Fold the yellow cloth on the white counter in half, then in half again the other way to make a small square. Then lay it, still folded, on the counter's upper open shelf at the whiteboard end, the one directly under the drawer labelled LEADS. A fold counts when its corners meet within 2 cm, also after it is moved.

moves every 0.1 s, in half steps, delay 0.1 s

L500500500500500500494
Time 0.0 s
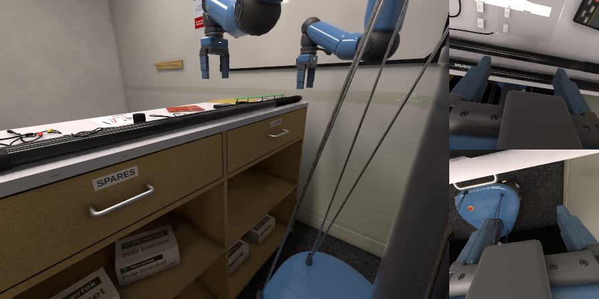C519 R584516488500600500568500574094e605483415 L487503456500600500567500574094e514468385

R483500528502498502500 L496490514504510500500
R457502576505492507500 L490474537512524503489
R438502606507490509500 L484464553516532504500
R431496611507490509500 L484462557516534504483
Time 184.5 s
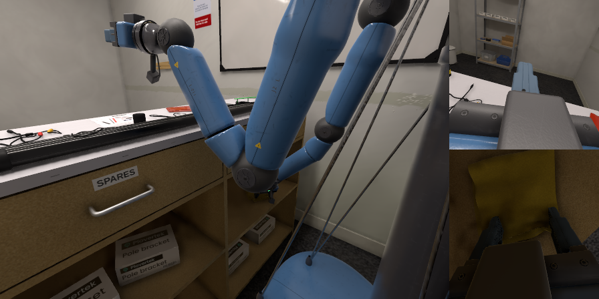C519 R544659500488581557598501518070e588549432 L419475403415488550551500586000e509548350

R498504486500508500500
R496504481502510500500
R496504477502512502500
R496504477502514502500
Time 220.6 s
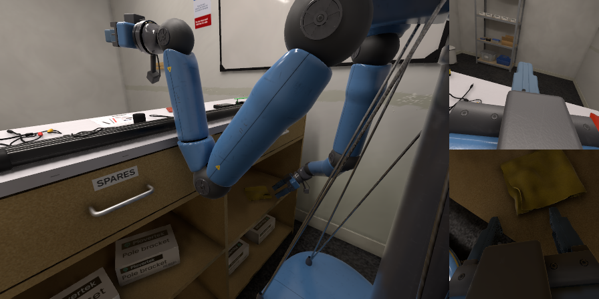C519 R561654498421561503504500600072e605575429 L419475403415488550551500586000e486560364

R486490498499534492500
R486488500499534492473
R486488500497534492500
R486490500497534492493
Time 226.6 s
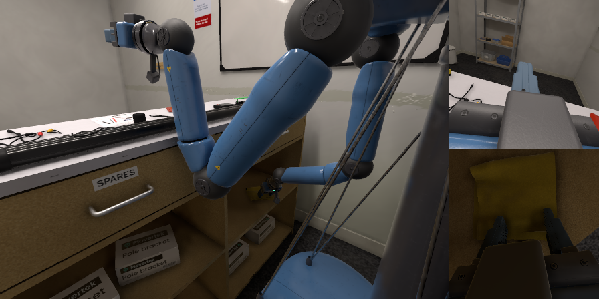C519 R547659500482580557596502527057e607576414 L419475403415488550551500586000e487560364

R487506494498500500515
R485506494
R485506494500500500500
R485506494
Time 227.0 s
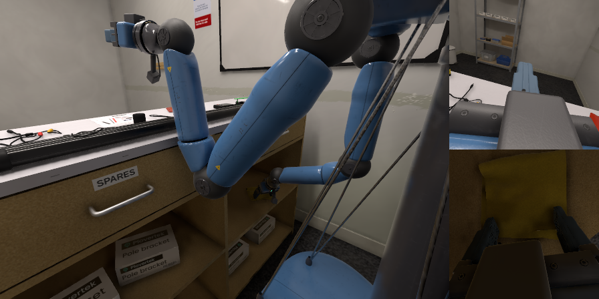C519 R544659499483580557596502527085e606576416 L419475403415488550551500586000e487560364

R484506496498500500500
R490506497
hold
hold
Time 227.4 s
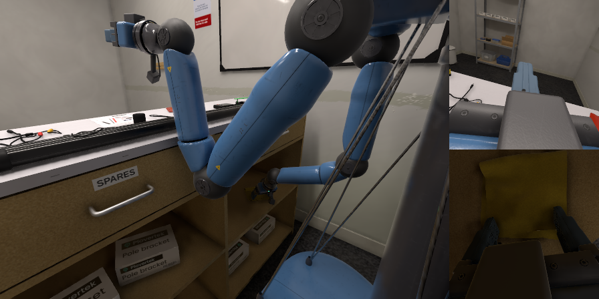C519 R541659498483580557596501527084e604576417 L419475403415488550551500586000e486560364

R500502500
R500496500
R500488500502500502500
R500478500504500502492
R508470501506500501500
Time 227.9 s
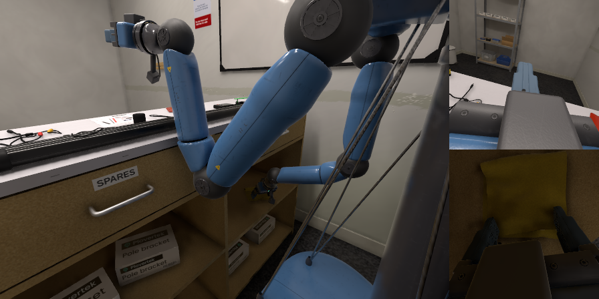C519 R541658498483580557596501527084e605576416 L419475403415488550551500586000e486560364

R516468502508498499486
R520478502508484501500
R520490500504470502494
R520496500504466502500
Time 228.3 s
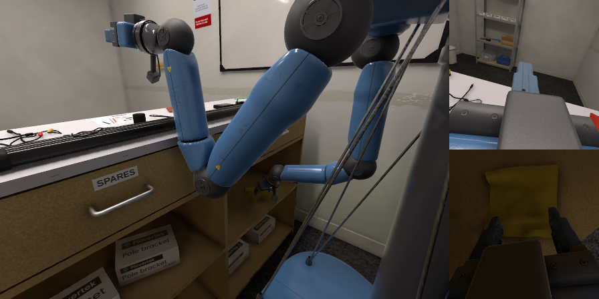C519 R544652498480577560595500532070e610576412 L419475403415488550551500586000e486560364

R520496500506464503494
R520496498506464503500
R520496498504464500500
R516498500504466500500
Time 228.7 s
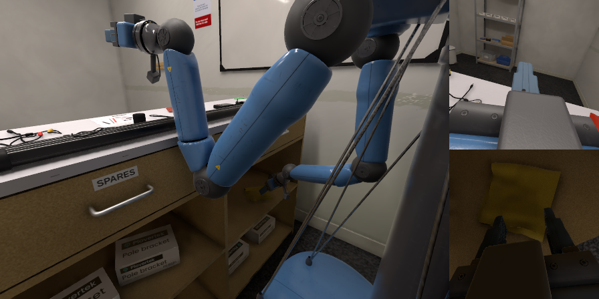C519 R549651498463575555583501556058e612575406 L419475403415488551551500586000e486560364

R510498501504468502500
R506500501502470502500
R506502501502468502503
R508502501502468502500
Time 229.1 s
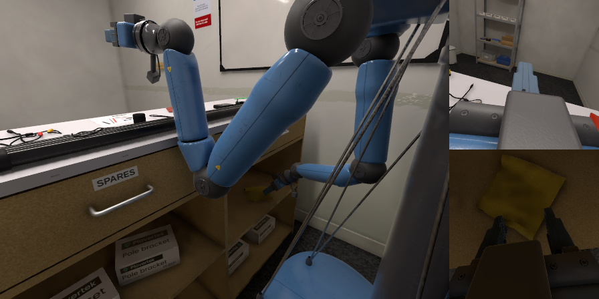C519 R551651498449573546567500574058e610575404 L419475403415488550551500586000e486560364

R508500501502470502500
R504500500502480500500
hold
hold
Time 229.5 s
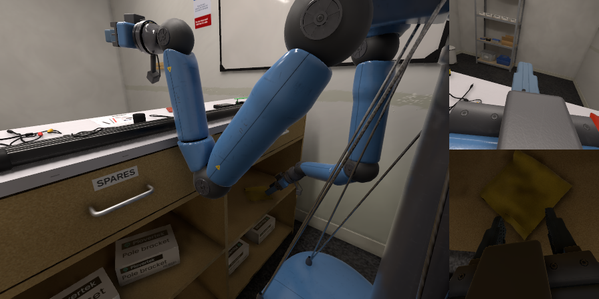C519 R553651499440572535551500586061e607576408 L419475403415488551551500586000e486560364

hold
hold
hold
R512502499502484504503
R522504500503470508507
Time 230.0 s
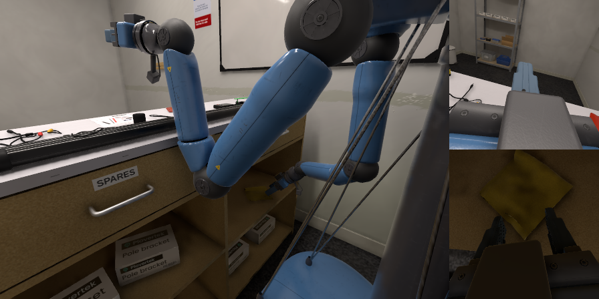C519 R553651498439572534549500587061e607576408 L419475403415488550551500586000e486560364

R526504505503464508500
R526506503503464508509
R520506500503468508500
R515510496501470508500
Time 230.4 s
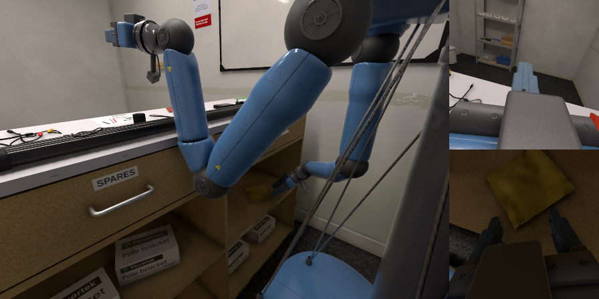C519 R559652499427566518524500597070e604576416 L419475403415488551551500586000e486560364

R513510495501472508500
R510508497501476508500
R506506499500484504500
R502502498500494502503
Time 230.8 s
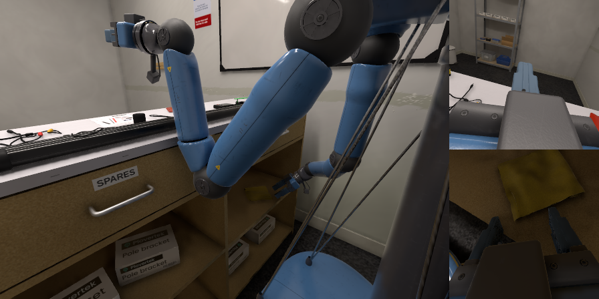C519 R561654498421561504505500600070e604576427 L419475403415488551551500586000e486560364

hold
hold
hold
hold
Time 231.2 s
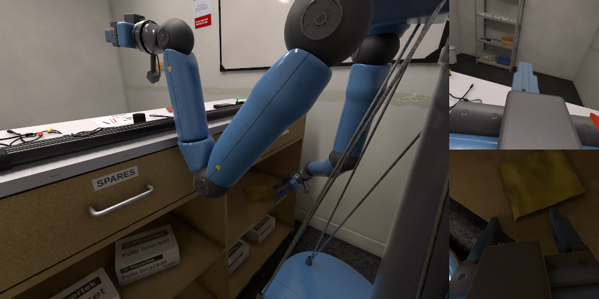C519 R561654498421561503504500600073e605576429 L419475403415488550551500586000e486560364

hold
R510506503500502514503
R519512506501504528500
R515508506502502520500
R506502503501500506500
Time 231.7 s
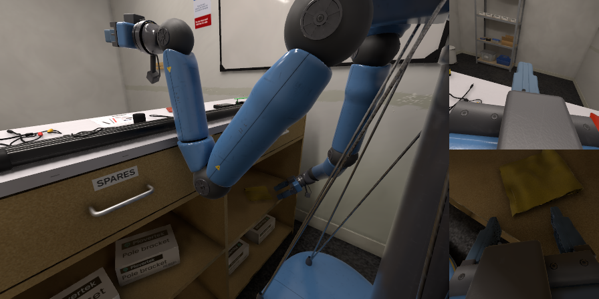C519 R564656499414550505506500600076e606575434 L419475403415488551551500586000e486560364

hold
hold
hold
hold
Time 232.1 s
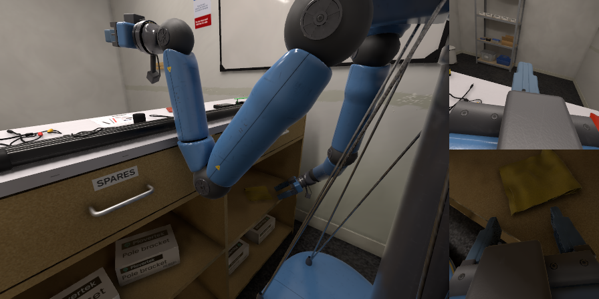C519 R564656499413550505505500600076e607574436 L419475403415488550551500586000e486560364

R491494509499496488480
R482488518498490478475
R477484522499490474500
R478486520501490472476
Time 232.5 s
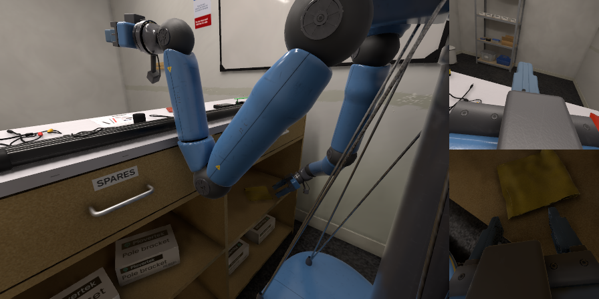C519 R561654501419559501501500600063e605574435 L419475403415488550551500586000e486560364

R473494509501490476500
R466502498500490478500
R465504492500490480500
R466506494502492480500
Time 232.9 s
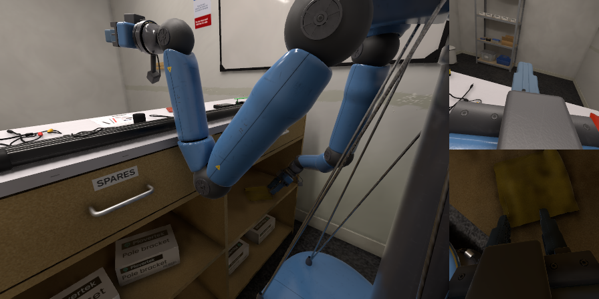C519 R555654503432573495493500600046e603575435 L419475403415488550551500586000e486560364

R472512497502496482500
R480516496501498488500
R492518495503500494500
R498516496504500498500
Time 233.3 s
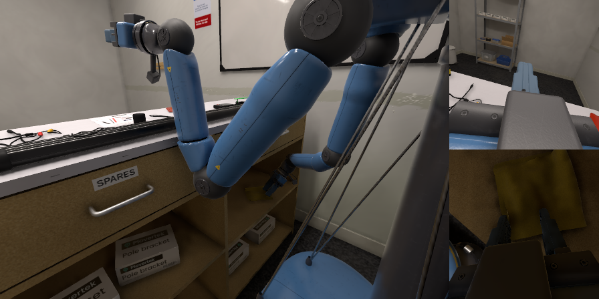C519 R549657502441580494490500600046e600574435 L419475403415488550551500586000e486560364

R500512498
R500508498
R500506498
R500506498
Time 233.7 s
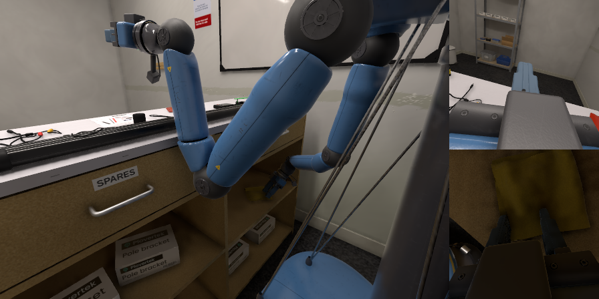C519 R549659501441580496490498599046e600574435 L419475403415488550551500586000e486560364

hold
R500506498
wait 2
R500506498500500498495
hold
R500506500
R500506502502500500500
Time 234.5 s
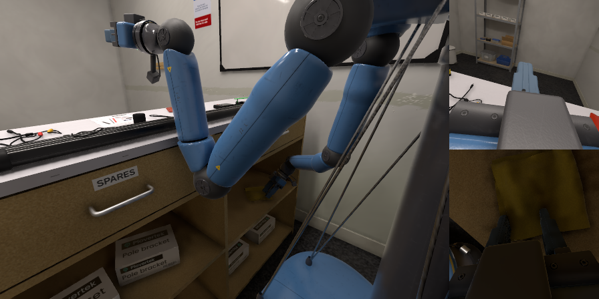C519 R549659501441581496490498599043e600574435 L419475403415488550551500586000e487560364

R500506502
hold
hold
R500506502496500500500
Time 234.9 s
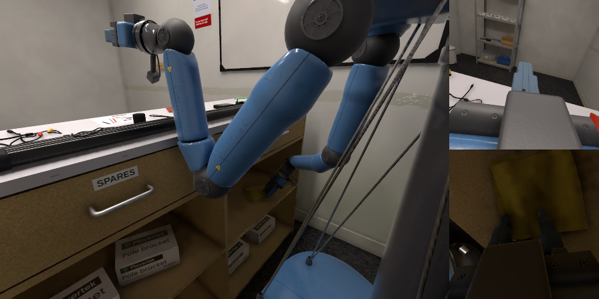C519 R549659502441580496490497599041e600574435 L419475403415488550551500586000e487560364

R500504502492500499490
R500504502
R500504504498500498490
R500504504
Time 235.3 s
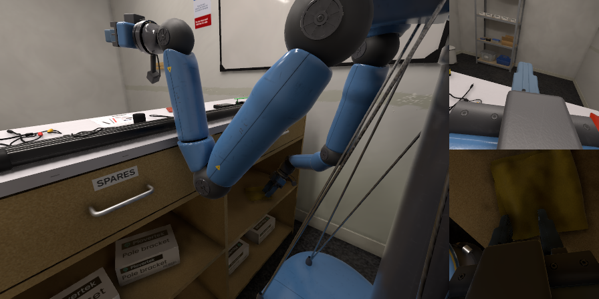C519 R549659502441580493490501599041e599574437 L419475403415488550551500586000e486560364

R500504504
R500504504498500500497
hold
R500504502
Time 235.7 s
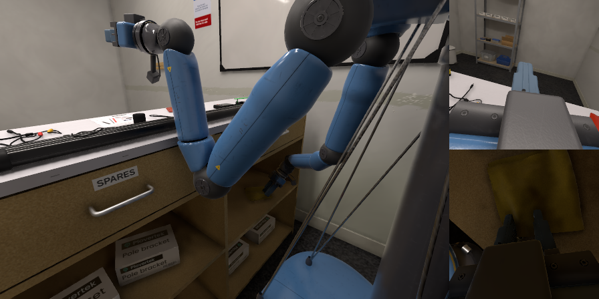C519 R549659503441581493490501599029e599574439 L419475403415488550551500586000e486560364

hold
hold
hold
R500506500504500500500
R500506500506500501504
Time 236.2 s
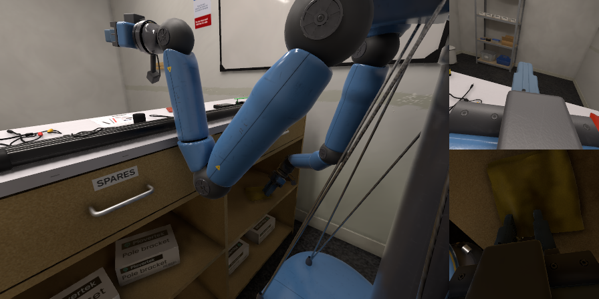C519 R549659504441581493490501599029e599573439 L419475403415488550551500586000e486560364

hold
R500508500502500500508
hold
R500506500498500498504
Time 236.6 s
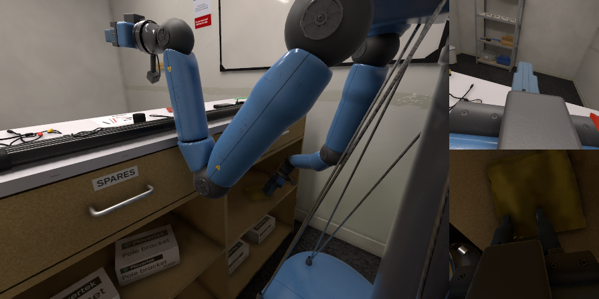C519 R549659504441580496490498599037e599574438 L419475403415488550551500586000e486560364

R500508502
R500508502500500500505
R500506504
R500506504
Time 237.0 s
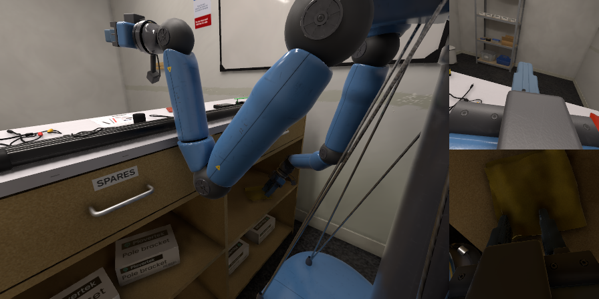C519 R549659505441580495490499600045e599574439 L419475403415488550551500586000e486560364

hold
R500506504
hold
hold
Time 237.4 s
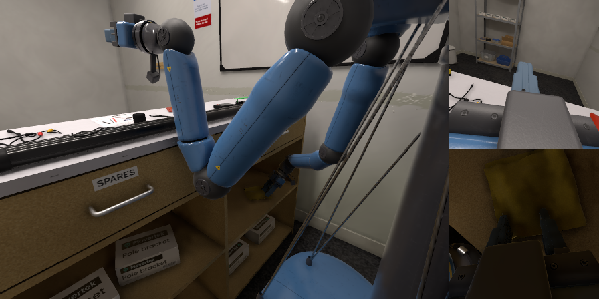C519 R549659505441580495490499600045e599573440 L419475403415488550551500586000e486560364

hold
R500502500
R500496500
R500488502
R502480502498500500507
R510476503497504508500
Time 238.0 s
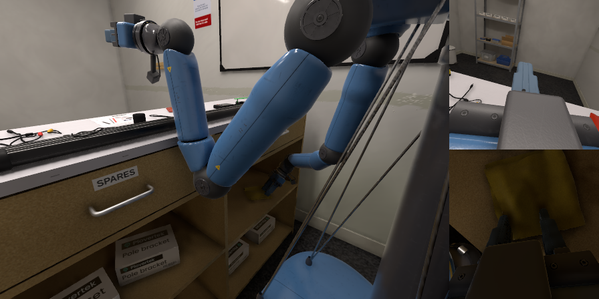C519 R549658506441581495490499600045e599574439 L419475403415488551551500586000e486560364

R516476504498506514500
R512484501499506510500
L500500500
R500500500
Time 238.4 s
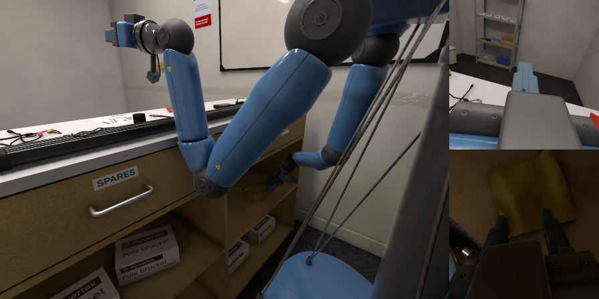C519 R551653506436577496494500600052e601574437 L419475403415488551551500586000e486560364

hold
hold
hold
R517500490501504512507
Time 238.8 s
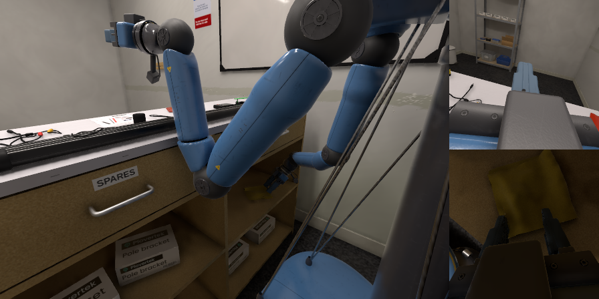C519 R551653506436576496494500600052e601574437 L419475403415488550551500586000e486560364

R534502482499508524514
R541502478499512528500
R538502480499512528524
R538510486499510528500
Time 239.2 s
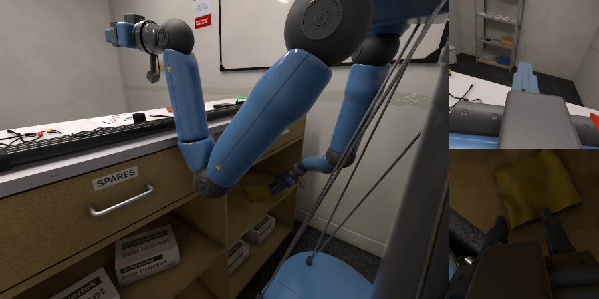C519 R558653502424565501501500600061e603575434 L419475403415488551551500586000e486560364

R533516496501508528500
R520512500502506518500
hold
hold
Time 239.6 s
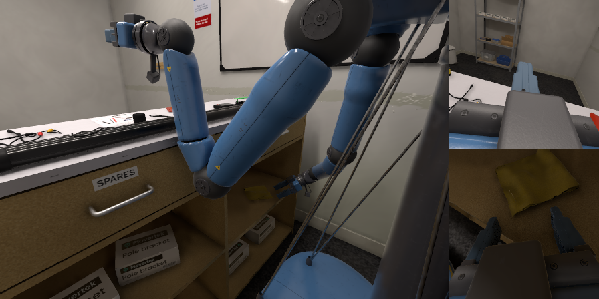C519 R564656501414551505506500600076e607574438 L419475404415488551551500586000e486560364

hold
hold
R491494507499494490482
R482488516500490482478
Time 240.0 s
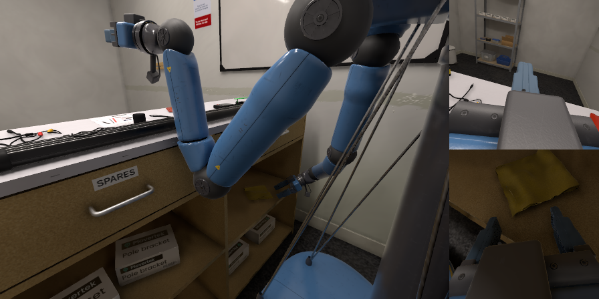C519 R564656501415552505506500600076e607574438 L419475403415488550551500586000e486560364

R478484520500488478500
R476486515498490478474
R471494505500490478500
R464502494502490480500
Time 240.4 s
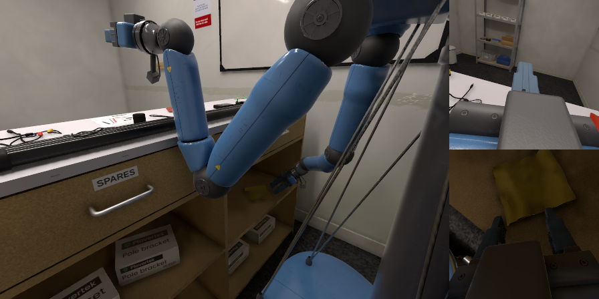C519 R559653505425566498497500600054e604574437 L419475403415488550551500586000e486560364

R461506492502490482500
R463506492500492484500
R471510493500496486500
R481516494501498490500
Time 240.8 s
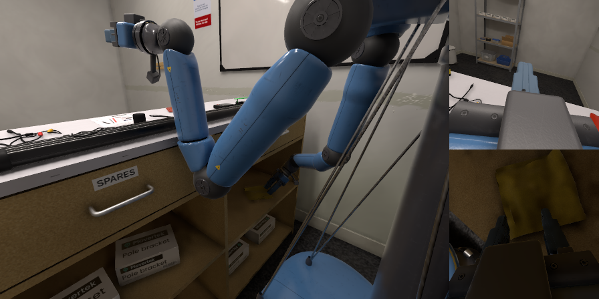C519 R550654503435575493491500600050e601574437 L419475403415488550551500586000e486560364

R490518497502500496500
R498516500504500498500
R502512500
R502508500502500500500
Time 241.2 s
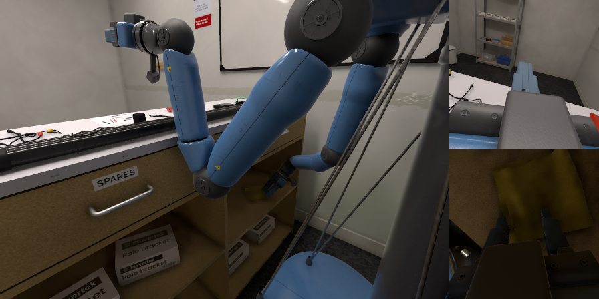C519 R549658503437578495490499599050e600574437 L419475403415488550551500586000e486560364

R500506498
R500506498
R500506498500500500500
hold
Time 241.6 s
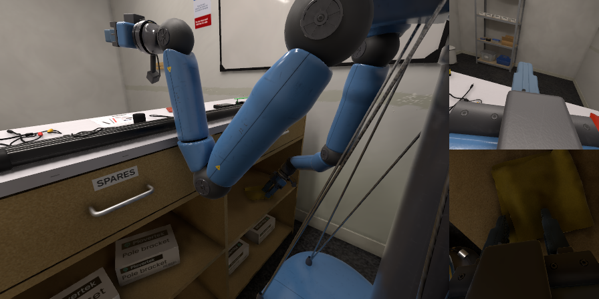C519 R549659503437577496490497599050e600574437 L419475403415488550551500586000e486560364

hold
R500506500498500500494
R500506502498500500490
hold
R500506502
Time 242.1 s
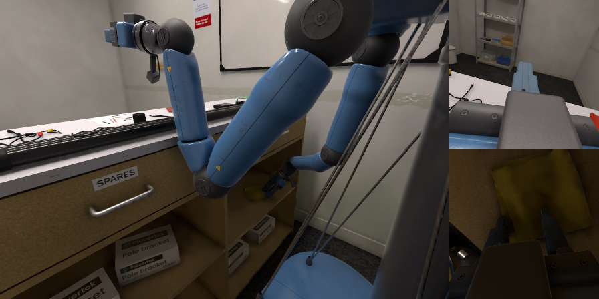C519 R549659503437577496490497599050e600574438 L419475403415488550551500586000e487560364

R500506502
hold
R500506500500500498500
hold
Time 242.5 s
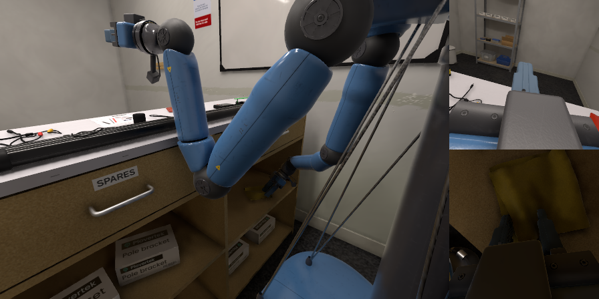C519 R548659504437577496490497599040e600574438 L419475403415488550551500586000e487560364

hold
R500504498496500500500
R500504500494500499497
R500504500494500499500
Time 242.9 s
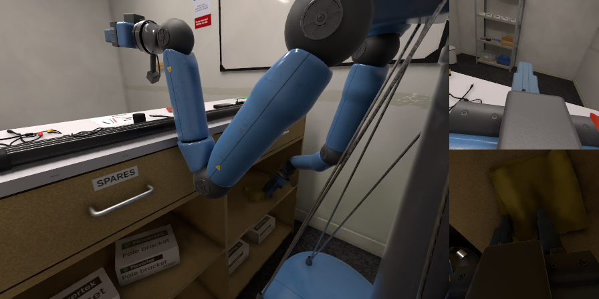C519 R549659504437577496490497599040e600574438 L419475403415488550551500586000e486560364

R500504500494500499492
R500504500
R500504500496500498497
R500504502
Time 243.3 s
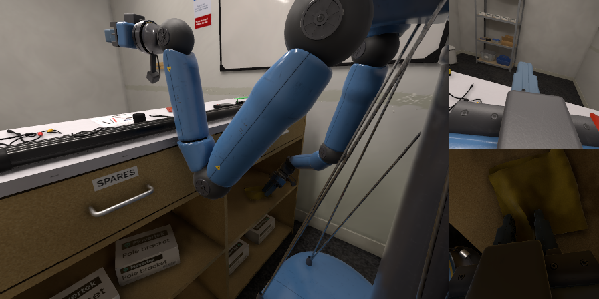C519 R548659504437577493490500599031e599573441 L419475403415488550551500586000e486560364

R500504502498500500497
R500504504
hold
R500504502
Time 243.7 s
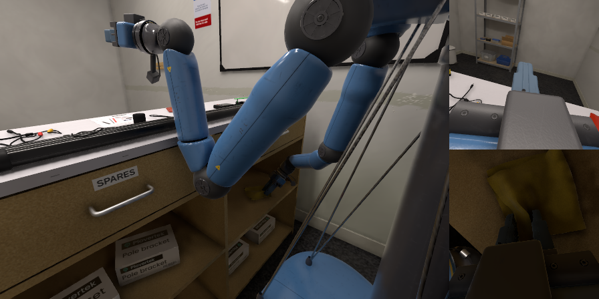C519 R548659505437577493490501599025e599573442 L419475403415488550551500586000e486560364

R500504502
hold
hold
hold
R500504500496500498500
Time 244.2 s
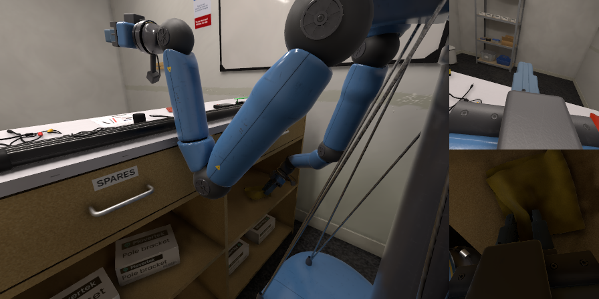C519 R548659506437577493490501599025e599573442 L419475403415488550551500586000e486560364

R500502500492500499500
R500502500490500499500
R500502500490500499500
hold
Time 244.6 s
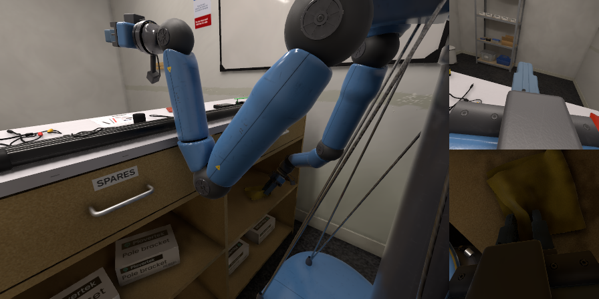C519 R548658506437577489490506599025e599572445 L419475403415488550551500586000e486560364

hold
R500504500498500498500
hold
hold
